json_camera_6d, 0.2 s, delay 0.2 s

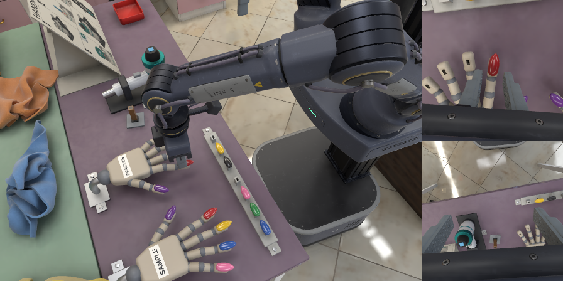R 44 -312 683, 5 56 83, 33 77 -55, 110. L -70 38 743, 4 56 82, 23 80 -56, 28. Base. Camera 716, -4 -56 -82
{"right": {"position": [0.044, -0.312, 0.683], "rotation": [0.945, -0.293, 0.148, 0.325, 0.773, -0.545], "gripper": 0.110}, "left": {"position": [-0.070, 0.038, 0.743], "rotation": [0.973, -0.213, 0.093, 0.228, 0.798, -0.558], "gripper": 0.028}, "base": [0.000, 0.000, 0.000]}

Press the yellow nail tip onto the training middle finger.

{"right": {"position": [0.044, -0.312, 0.683], "rotation": [0.945, -0.292, 0.150, 0.325, 0.773, -0.545], "gripper": 0.110}, "left": {"position": [-0.043, 0.020, 0.743], "rotation": [0.735, -0.577, 0.357, 0.677, 0.591, -0.439], "gripper": 0.028}, "base": [0.000, 0.000, 0.000]}
